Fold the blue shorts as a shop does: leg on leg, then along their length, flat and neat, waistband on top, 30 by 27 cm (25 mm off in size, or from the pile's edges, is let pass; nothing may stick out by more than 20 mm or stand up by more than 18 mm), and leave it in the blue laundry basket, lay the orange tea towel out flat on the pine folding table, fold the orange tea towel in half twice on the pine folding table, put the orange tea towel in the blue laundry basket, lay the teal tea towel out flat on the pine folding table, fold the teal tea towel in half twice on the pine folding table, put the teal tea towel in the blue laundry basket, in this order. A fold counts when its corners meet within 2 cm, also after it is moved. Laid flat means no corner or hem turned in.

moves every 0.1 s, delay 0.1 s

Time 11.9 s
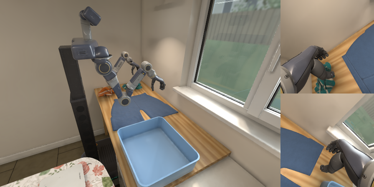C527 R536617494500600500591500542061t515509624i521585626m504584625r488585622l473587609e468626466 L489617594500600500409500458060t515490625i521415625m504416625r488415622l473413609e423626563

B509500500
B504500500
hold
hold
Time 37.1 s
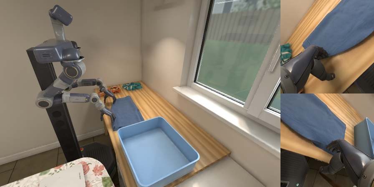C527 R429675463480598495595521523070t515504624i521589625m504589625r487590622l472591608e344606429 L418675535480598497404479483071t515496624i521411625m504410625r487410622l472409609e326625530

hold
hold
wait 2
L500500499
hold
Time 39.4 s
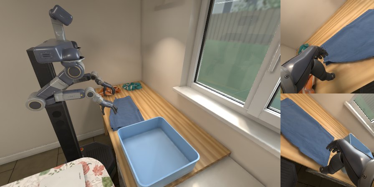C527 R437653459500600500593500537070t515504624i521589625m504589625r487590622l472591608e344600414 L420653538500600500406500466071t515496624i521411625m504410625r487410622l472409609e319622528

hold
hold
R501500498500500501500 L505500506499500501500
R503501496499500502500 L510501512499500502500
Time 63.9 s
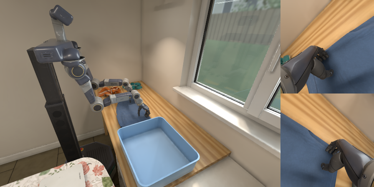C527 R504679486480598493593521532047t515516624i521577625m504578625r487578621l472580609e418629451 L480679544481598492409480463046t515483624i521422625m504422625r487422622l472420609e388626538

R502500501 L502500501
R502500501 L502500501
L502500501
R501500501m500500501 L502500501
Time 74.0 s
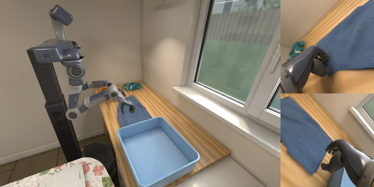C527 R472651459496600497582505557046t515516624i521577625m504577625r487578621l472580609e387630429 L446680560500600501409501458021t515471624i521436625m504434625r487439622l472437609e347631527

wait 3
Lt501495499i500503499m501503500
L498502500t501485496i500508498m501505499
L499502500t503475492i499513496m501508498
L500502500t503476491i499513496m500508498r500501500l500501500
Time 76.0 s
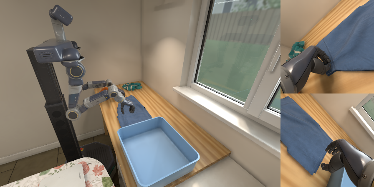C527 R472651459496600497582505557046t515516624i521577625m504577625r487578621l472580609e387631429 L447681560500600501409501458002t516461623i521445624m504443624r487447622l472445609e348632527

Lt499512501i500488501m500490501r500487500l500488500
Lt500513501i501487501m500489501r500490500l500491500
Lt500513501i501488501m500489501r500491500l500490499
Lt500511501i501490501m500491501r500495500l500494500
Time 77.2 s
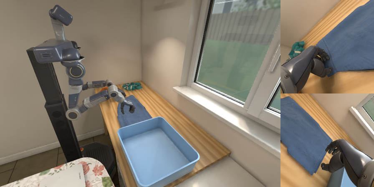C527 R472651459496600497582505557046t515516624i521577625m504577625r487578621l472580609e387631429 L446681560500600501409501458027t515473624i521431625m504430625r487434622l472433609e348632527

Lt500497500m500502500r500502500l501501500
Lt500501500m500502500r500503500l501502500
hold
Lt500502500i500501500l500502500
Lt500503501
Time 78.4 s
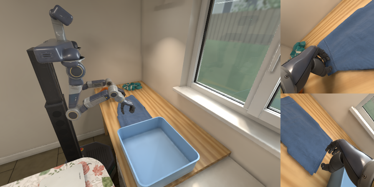C527 R472651459496600497582506557046t515516624i521577625m504577625r487578621l472580609e387631429 L446676560500600501409500458022t515471624i521434625m504433625r487438622l473436609e347631527

L492466492500492500500
L489467489500492500500
L487472488500492500500
L488479488500494500500r500499500
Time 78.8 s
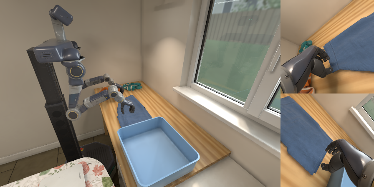C527 R472651459496600497582506557046t515516624i521577625m504577625r487578621l472580609e387631429 L442661556500600501415500447029t515475624i521431625m504431625r487431622l472429609e345631527

L492488493500497500500
hold
hold
hold
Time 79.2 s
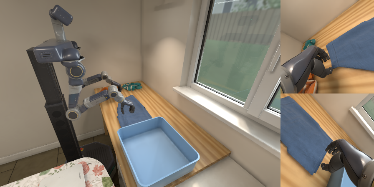C527 R472651459496600497582506557046t515516624i521577625m504577625r487578621l472580609e387631429 L439656554500600501418500443029t515476624i521431625m504431625r487431622l472428609e345631527

hold
hold
B499498504
B498493514
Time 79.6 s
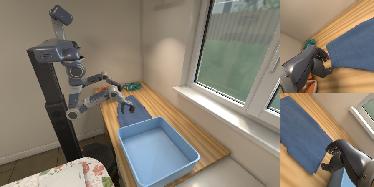C527 R472651459496600497582506557046t515516624i521577625m504577625r487578621l472580609e387631429 L439656554500600500418500443029t515476624i521431625m504431625r487431622l472428609e344631527

B496485529
B494477544
B492471555
B491467563
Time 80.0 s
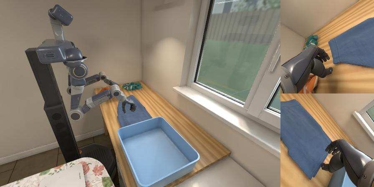C527 R475651464496600496574506567046t515516624i521577625m504577625r487578621l472580609e394631423 L430657554500600500426500433029t515476624i521431625m504431625r487431622l472428609e340631515

B490464569
B490464570
B491465568
B492468562
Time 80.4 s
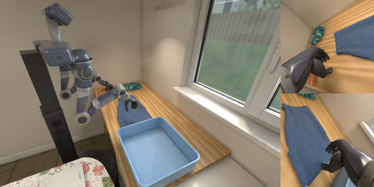C527 R478651471497600496560505579046t515516624i521577625m504577625r487578621l472580609e404631417 L417656550500600501439500420029t515476624i521431625m504431625r487431622l472428609e336631499

B493473552
B494480540
B496487526
B498494512
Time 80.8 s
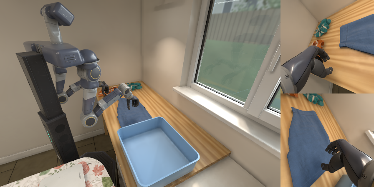C527 R480651477497600495547506588046t515516624i521577625m504577625r487578621l472580609e417631412 L408656546500600501452500412029t515476624i521431625m504431625r487431622l472428609e335631480

hold
hold
hold
hold
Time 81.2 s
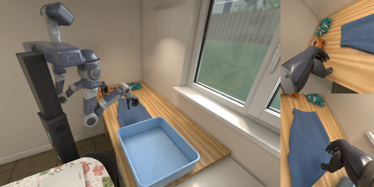C527 R480651478498600495547506588046t515516624i521577625m504577625r487578621l472580609e417631412 L407657547500600500453500412029t515476624i521431625m504431625r487431622l472428609e335631480

hold
R503500504501496500500 L505499493500497500500t500508500i500491500m500491500r500491500l500492500
R506500510501492500500 L511499488500493500500
R508500515501490500500 L515499485500491500500i500493500r500493500
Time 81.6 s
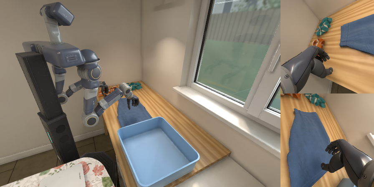C527 R481651480498600496542505591046t515516624i521577625m504577625r487578621l472580609e419631415 L410656544500600500457500410041t515481624i521425625m504425625r487424622l472422610e335631481

R508501518501488499500 L516498483500489500500
R509502520502487499500 L517498481500488500500
R510503521502486500500 L519499480500487500500
R511504524502485500500 L520499479500486500500
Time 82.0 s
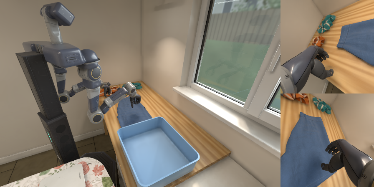C527 R486652489499600497523503597046t515516624i521577625m504577625r487578621l472580609e425632425 L417656536500600500474500403046t515483624i521423625m504422625r487422622l472421609e340632488

R511505527502484499500 L521499479500486499500
R511506529502483499500 L521500479499485499500
R512507532502483500500 L521501479499484500500
R512509538501484500500 L522504478498485500500
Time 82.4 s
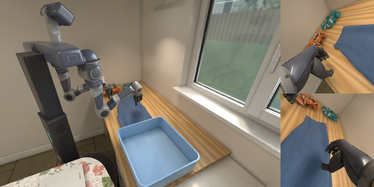C527 R492655502500600500497500600046t515516624i521577625m504577625r487578621l472580609e435631439 L427656527500600500497500400046t515483624i521423625m504422625r487422622l472421609e352632496

R513512543500484500500 L522507478498485499500
R512516544500484499500 L521511479498484499500
R511518541501485499500 L520513481498485500500
R508520532501485500500 L516512484497486500500
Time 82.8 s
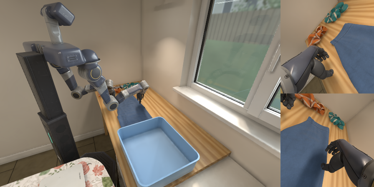C527 R497661519500600499476500597046t515516624i521577625m504577625r487578621l472580609e444626450 L435660518501600498518498402046t515483624i521423625m504422625r487422622l472421609e363629499

R505521522501487500500 L512511488498487499500
R501523512501491499500 L508510491499490499500
R499524504500495499500 L505508494499493499500
R499524500 L503506497499495499500
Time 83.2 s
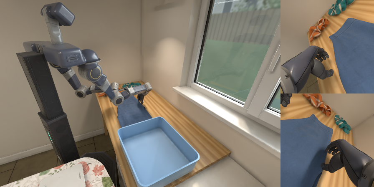C527 R500673527500600500459500591046t515516624i521577625m504577625r487578621l472580609e454619458 L441666513502600496536495407046t515483624i521423625m504422625r487422622l472421609e373626498

R499522499 L501505499
R499513499 L500503500500499500500
L499501500
hold
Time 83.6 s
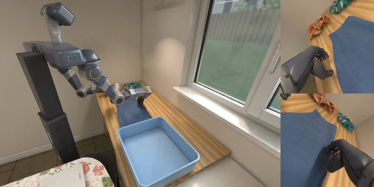C527 R500679527500600500459500591046t515516624i521577625m504577625r487578621l472580609e455618458 L442667513502600496539495408046t515483624i521423625m504422625r487422622l472421609e374626498

Rm499501500
hold
R498500500500499500500
hold
L499500501
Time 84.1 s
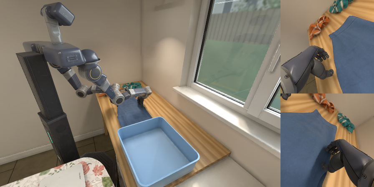C527 R500679527500600500458500591046t515516624i521577625m504577625r487578621l472580609e455618458 L442667513502600496539495408046t515483624i521423625m504422625r487422622l472421609e374626498

hold
hold
hold
R500501500
R501502500
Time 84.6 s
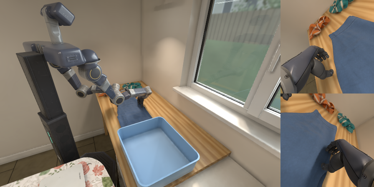C527 R500679527500600500458500591046t515516624i521577625m504577625r487578621l472580609e455618458 L442667513502600496539495408046t515483624i521423625m504422625r487422622l472421609e374626498

R501501500
R501501500m501500501
R502500501
R502500501
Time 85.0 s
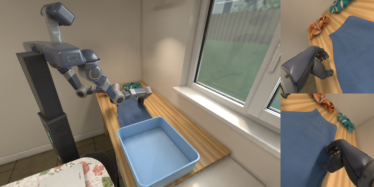C527 R501680528500600500458500591046t515516624i521577625m504577625r487578621l472580609e456617459 L442667513502600496539495408046t515483624i521423625m504422625r487422622l472421609e374626498

R501500501
R502500501m500501500
R502500501
R502499501m499501500
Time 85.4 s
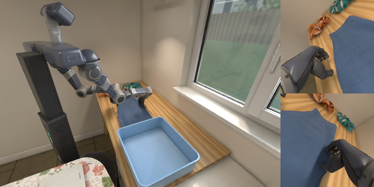C527 R502680528500600500458500591046t515516624i521577625m505577626r487578621l472580609e457616459 L442667513502600496539495408046t515483624i521423625m504422625r487422622l472421609e374626498

R503499502
R503499502
R502500501
hold
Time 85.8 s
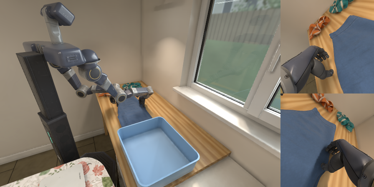C527 R504680529500600500458500591047t515516624i521577625m504578625r487578621l472580609e459615461 L442667513502600496539495408046t515483624i521423625m504422625r487422622l472421609e374626498

R499499499
Rt500500501
hold
hold
R500500500
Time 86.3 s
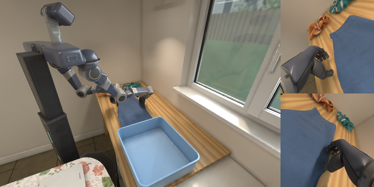C527 R504680529500600500458500591046t515517625i521577625m504578626r487578621l472580609e459615461 L442667513502600496539495408046t515483624i521423625m504422625r487422622l472421609e374626498

R501500501t499500500
R502499501
R503499501
R502499501
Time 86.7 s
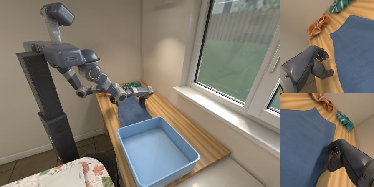C527 R505680530500600500458500591046t516517625i521577625m504578626r487578621l472580609e461613461 L442667513502600496539495408046t515483624i521423625m504422625r487422622l472421609e374626498

R502499501t499499499
hold
Rt498499499m500499500
hold
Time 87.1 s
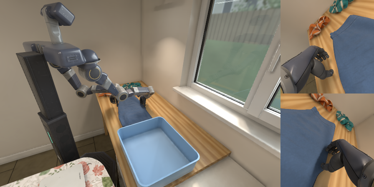C527 R506680530500600500458500591047t515516624i522577625m504577626r487578621l472580609e461613462 L442667513502600496539495408046t515483624i521423625m504422625r487422622l472421609e374626498

Ri499500501
Rt499500500
hold
R499499500
R498499501
Rt500501500
Ri500500499
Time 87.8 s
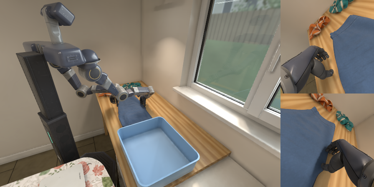C527 R506680530500600500458500591046t514516624i521577625m504577626r487578621l472580609e461613462 L442667513502600496539495408046t515483624i521423625m504422625r487422622l472421609e374626498

Rt501501500
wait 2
Re504500497
hold
Re507500493
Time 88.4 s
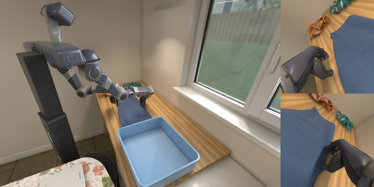C527 R506680530500600500458500591046t515516624i521577625m504577626r487578621l472580609e462613461 L442667513502600496539495408046t515483624i521423625m504422625r487422622l472421609e374626498

hold
R499498499e507499494 L499501500
R499495500 L501507502
R499492500 L502511503500499500500
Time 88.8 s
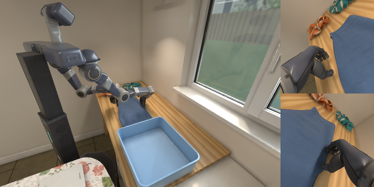C527 R506679530500600500458500591046t515517624i521577625m504577626r487578621l472580609e464613458 L442669514502600496539495408046t515483624i521423625m504422625r487422622l472421609e374626498

R498492500 L504511502501499500500
R497494501 L505510501501499501500
R496496502 L506509500501499500500
R495496505500499500500 L508507499502498500500
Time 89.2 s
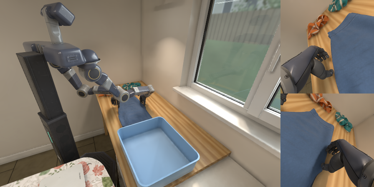C527 R505677531500600500458500591046t515517624i521577625m504577626r487578621l472580609e464614458 L445674514501600497540497409046t515483624i521423625m504422625r487422622l472421609e377624498

R493497508500498500500 L510506497502498501500
R492498509500498500500 L510506495502498501500
R493499507 L508505494
R495501505500499500500 L505505493501499500500
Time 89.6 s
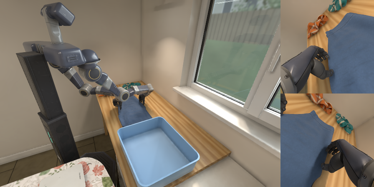C527 R503676535500600500456500590046t515517624i521577625m504577626r487578621l472580609e464612460 L449676513500600500543500410046t515483624i521423625m504422625r487422622l472421609e383621497

R496505502 L503505490500498500500
R496506500 L503504490
R498503500
hold
